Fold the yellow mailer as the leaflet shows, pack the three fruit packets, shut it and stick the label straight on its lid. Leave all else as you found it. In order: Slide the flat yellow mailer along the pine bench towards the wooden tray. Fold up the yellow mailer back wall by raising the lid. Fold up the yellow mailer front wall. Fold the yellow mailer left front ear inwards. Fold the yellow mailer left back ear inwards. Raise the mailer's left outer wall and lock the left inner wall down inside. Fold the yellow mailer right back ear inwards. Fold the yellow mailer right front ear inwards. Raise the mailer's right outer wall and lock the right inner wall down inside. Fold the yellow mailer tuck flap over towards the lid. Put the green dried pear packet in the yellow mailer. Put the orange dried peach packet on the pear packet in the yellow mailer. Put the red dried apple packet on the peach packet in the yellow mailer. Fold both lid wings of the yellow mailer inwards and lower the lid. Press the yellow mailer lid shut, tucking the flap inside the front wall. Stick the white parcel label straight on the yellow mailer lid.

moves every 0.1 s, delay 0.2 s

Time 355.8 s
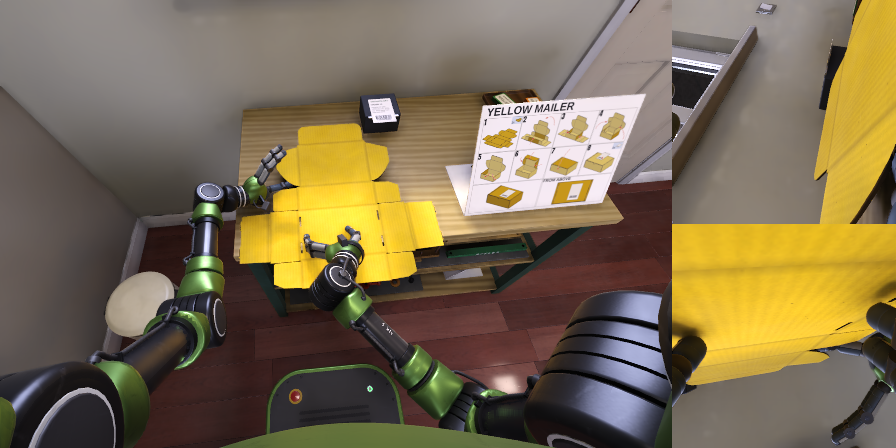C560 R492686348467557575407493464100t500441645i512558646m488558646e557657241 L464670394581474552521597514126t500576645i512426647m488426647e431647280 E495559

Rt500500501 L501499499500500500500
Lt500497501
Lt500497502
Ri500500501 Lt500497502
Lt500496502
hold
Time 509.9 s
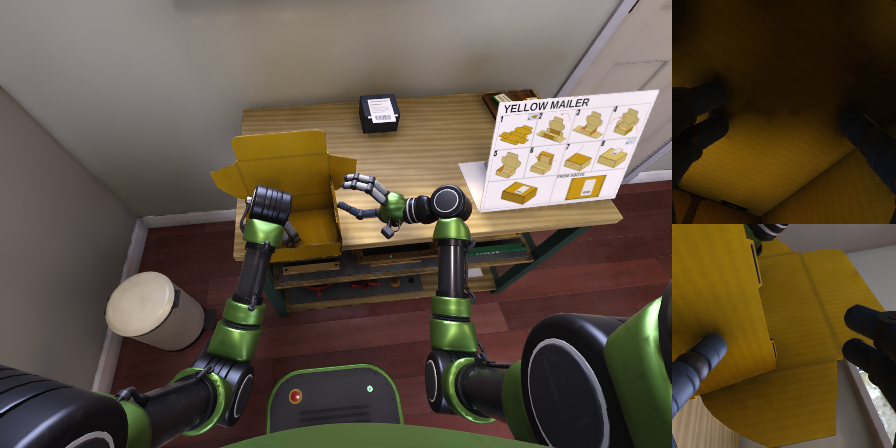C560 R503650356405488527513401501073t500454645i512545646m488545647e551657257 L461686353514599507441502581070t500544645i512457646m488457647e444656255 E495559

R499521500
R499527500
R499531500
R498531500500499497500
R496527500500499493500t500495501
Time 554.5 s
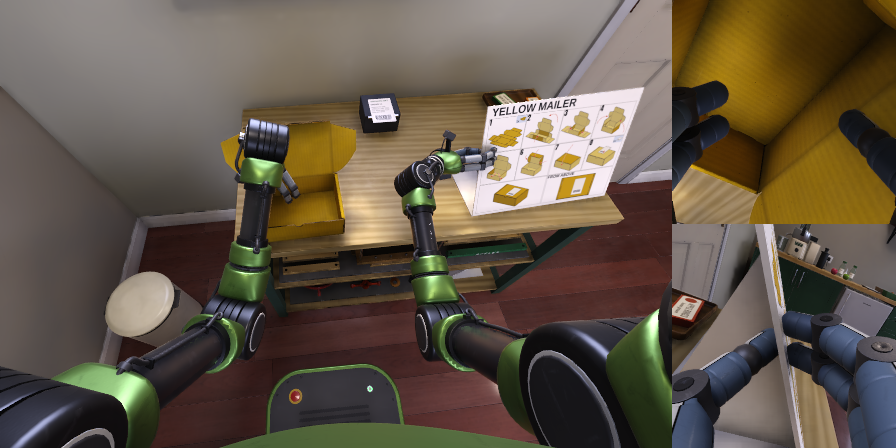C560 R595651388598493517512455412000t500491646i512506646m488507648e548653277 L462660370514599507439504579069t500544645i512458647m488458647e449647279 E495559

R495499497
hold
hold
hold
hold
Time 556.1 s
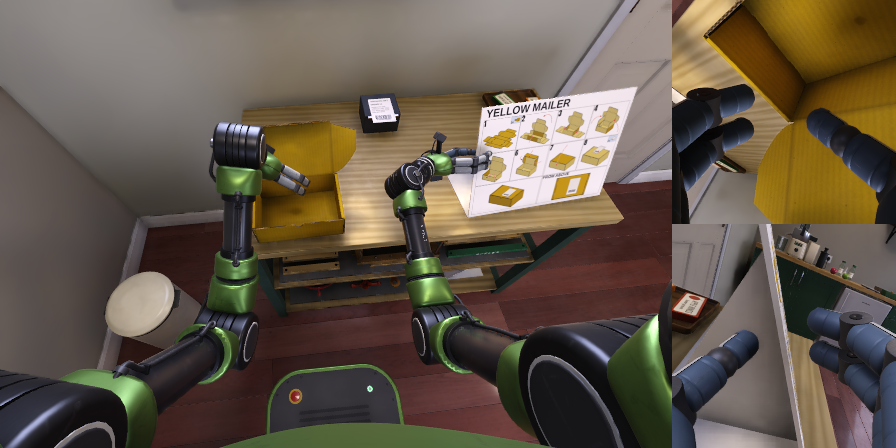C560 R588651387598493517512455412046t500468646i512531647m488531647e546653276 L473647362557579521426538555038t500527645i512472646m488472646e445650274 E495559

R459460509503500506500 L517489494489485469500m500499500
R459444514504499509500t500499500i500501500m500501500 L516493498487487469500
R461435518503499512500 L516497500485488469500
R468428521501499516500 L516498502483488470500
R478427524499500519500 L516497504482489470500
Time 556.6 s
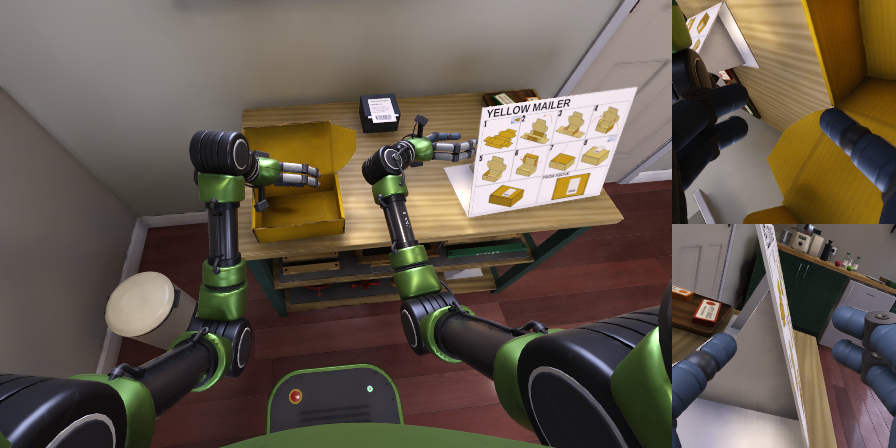C560 R573636391598501518516460410060t500461645i512538647m488538646e541649284 L481643360581553526441574531045t500532646i512470647m488470647e442651271 E495559

R499430527496502522500 L515495504481489471500
R520437529493505524500 L514493504480489472500
R544448528491509524500 L513490503479488473500
R562459524490511523500 L513486502478488474500
R574469516490513521500 L513482499477488475500
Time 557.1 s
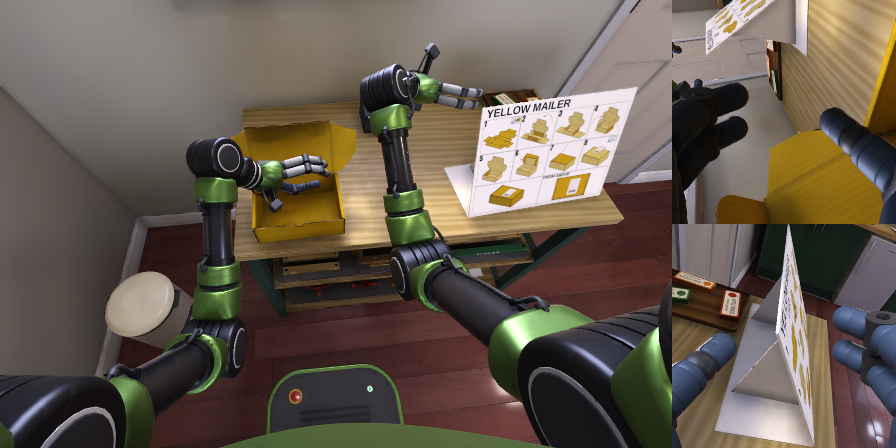C560 R573610402595530512524461411060t500461645i512538647m488538646e538633308 L487640362592525530473596501045t500532646i512470647m488470647e441652270 E495559

R580474508490514519500 L513478497476488476500
R580478500490514518500 L513474495475489477500
R576480494491513516500 L512471493474489477500
R563484492493510513500 L511469491473490478500
R547487492495508510500 L510468489472491479500
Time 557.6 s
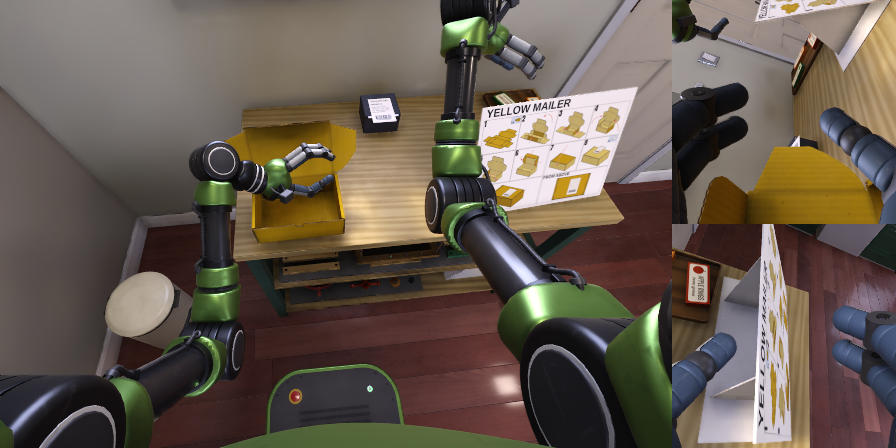C560 R603600405583554489518454413060t500461645i512538647m488538646e555613326 L492631362591506540508594466045t500532646i512470647m488470647e440652269 E495559

R528491494 L508467489471492480500
R514495496 L507467490471493480500
L505468492470494480500
L504469493470495480500
L503471495471496480500
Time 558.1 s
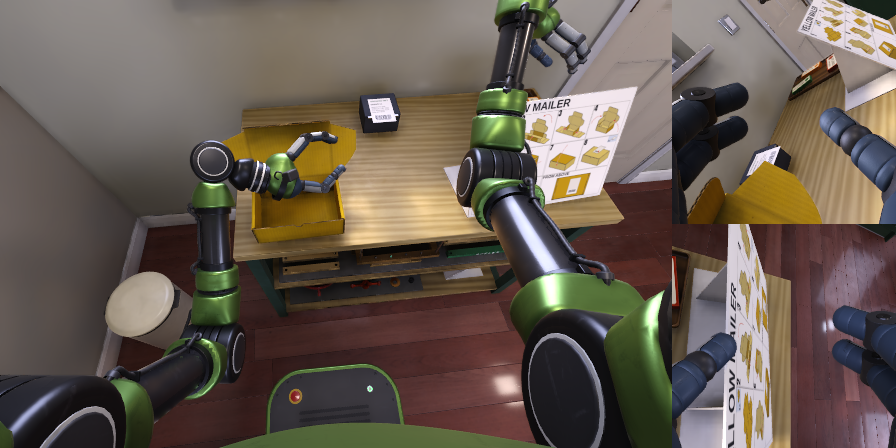C560 R615598403577561481517452414060t500461645i512538647m488538646e564605329 L496618358587500550537567436045t500532646i512470647m488470647e440652268 E495559

L502474496473497482500
L501479497478498485500
L500485498484499489500
L500491498490500493500
hold
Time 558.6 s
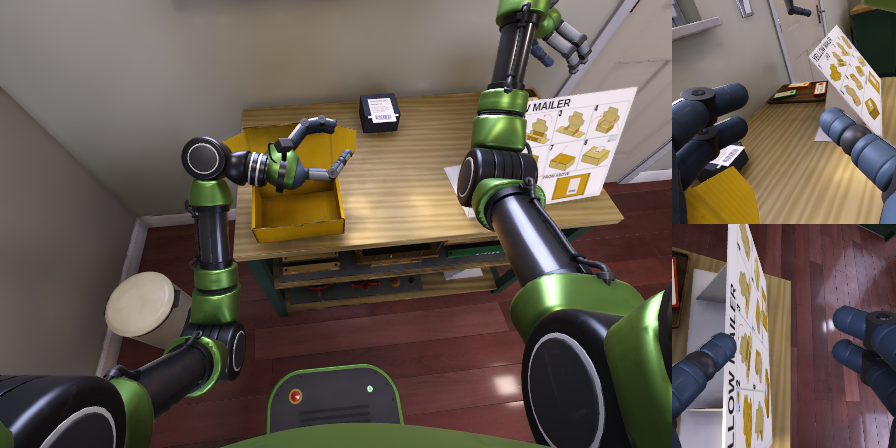C560 R615598403577561481517452414060t500461645i512538647m488538646e564605329 L497608357584499554552531420045t500532646i512470647m488470647e440652269 E495559

hold
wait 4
L498500499
hold
hold
L499499498
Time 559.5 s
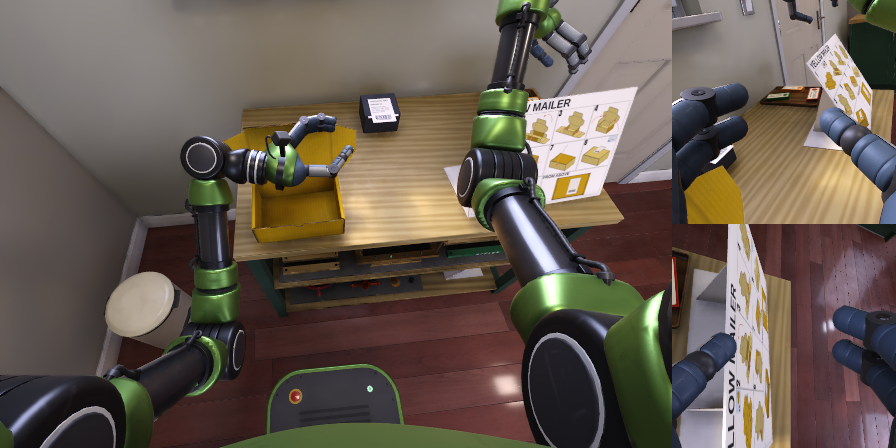C560 R615598403577561481517452414060t500461645i512538647m488538646e564605329 L497608357584498554553526419045t500532646i512470647m488470647e440652269 E495559

hold
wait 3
B498498502
B495495505
B493491508
B491489510
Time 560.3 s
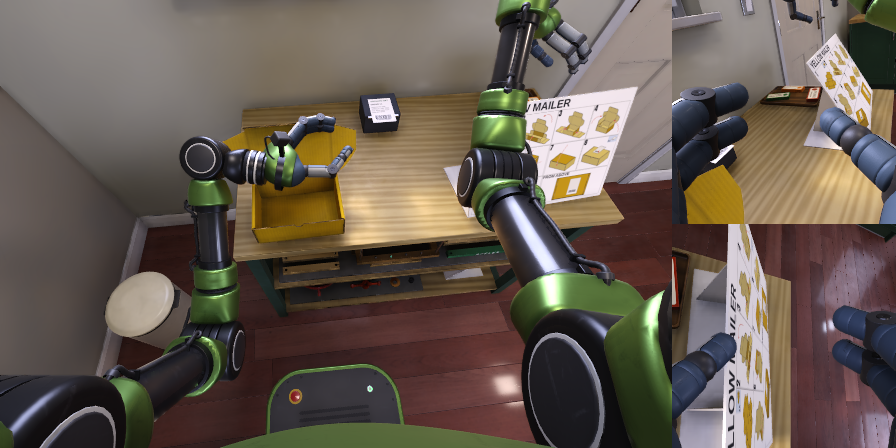C560 R616598403577561481517452414060t500461645i512538647m488538646e564605328 L497608357584498554553526419045t500532646i512470647m488470647e441652268 E495559

B488486513
B486483516
B484480518
B482478521
B479476523
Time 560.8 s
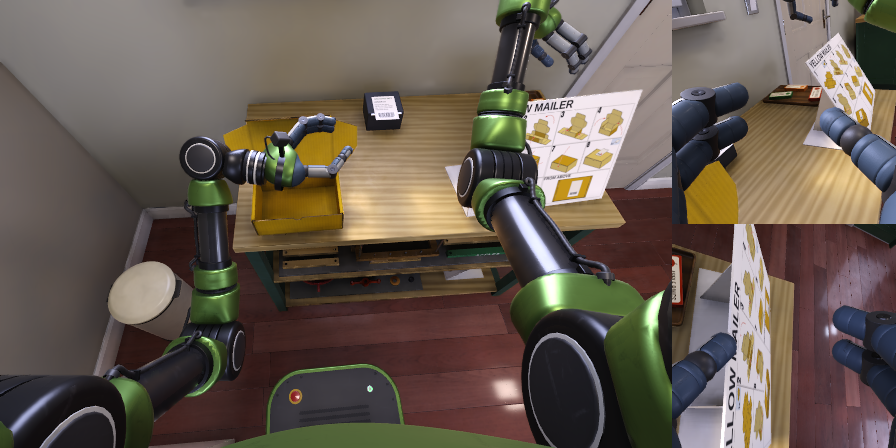C560 R616598403577561481517452414060t500461645i512538647m488538646e565605328 L497607357584498554553526419045t500532646i512470647m488470647e441652268 E495559

B477473526
B475470528
B474467530
B472465532
B470463535
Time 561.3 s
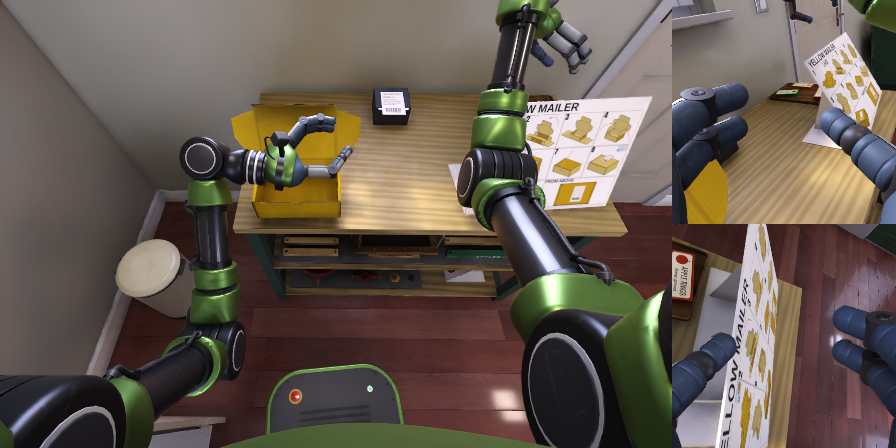C560 R616597403577561481517452414060t500461645i512538647m488538646e565605328 L497607357584498554553526419045t500532646i512470647m488470647e442652267 E495559

B468461537
B466458539
B464456541
B463454543
B462452544
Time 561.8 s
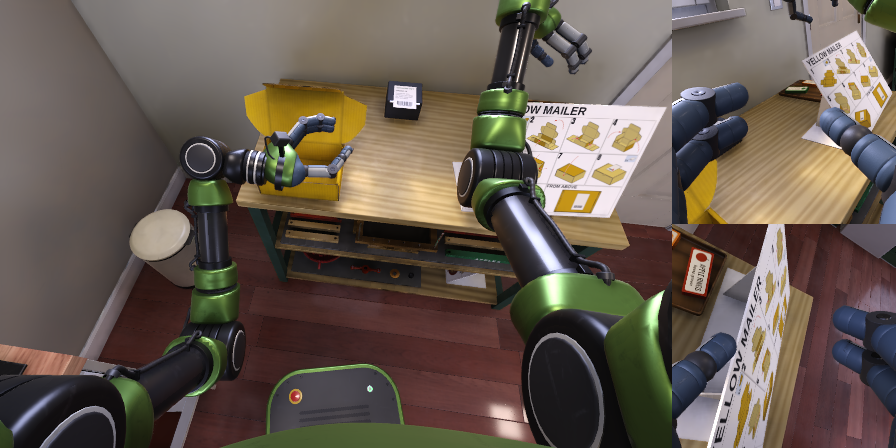C560 R616597403577561481516452414060t500461645i512538647m488538646e565605328 L497607357584498554553526419045t500532646i512470647m488470647e442652266 E495559

B461450546
B459448548
B458447549
B457445550
B456444551
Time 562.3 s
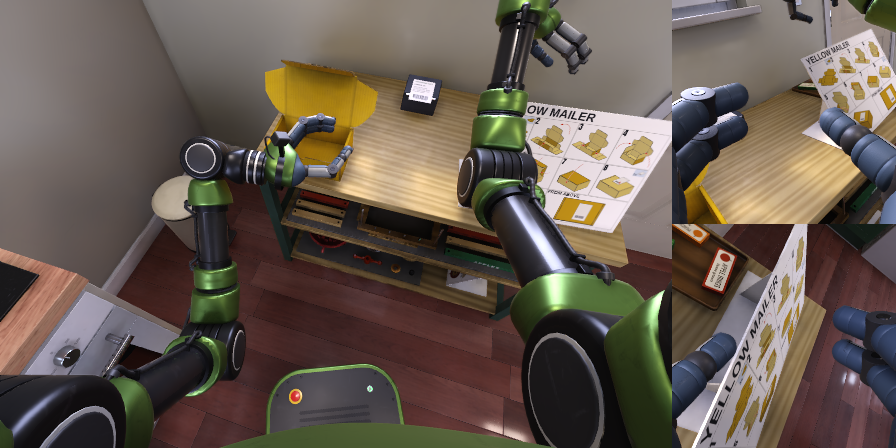C560 R616598403577561481517452414060t500461645i512538647m488538646e565605328 L497608357584498554553526419045t500532646i512470647m488470647e442652266 E495559

B454442553
B454442554
B453440555
B453440555
B452439556
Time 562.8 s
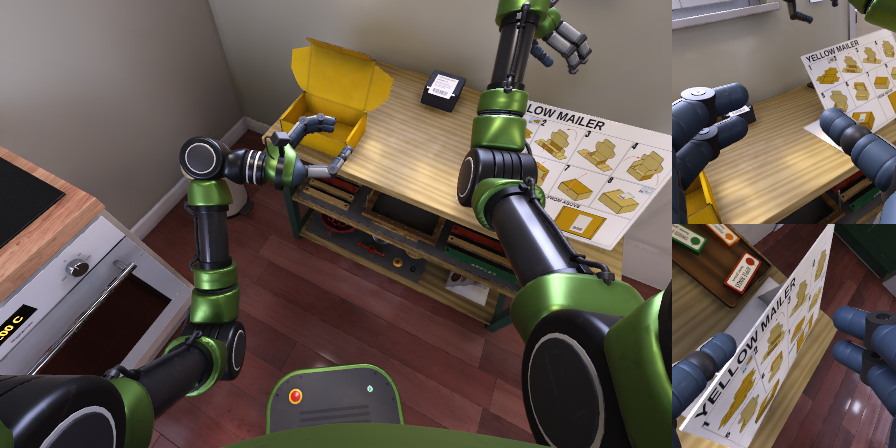C560 R615598403577561481517452414060t500461645i512538647m488538646e565605328 L497607357584498554553526419045t500532646i512470647m488470647e443652266 E495559

B452438557
B452437557
B452437557
B451438557
B451438558
